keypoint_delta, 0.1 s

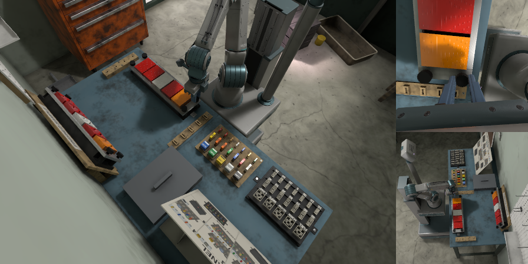R 28 795 594, 0 100 0, 57 0 82, 23. Base. Camera 873, 4 88 47, 100 -5 0

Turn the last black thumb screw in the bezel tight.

R501500498496500523504500477
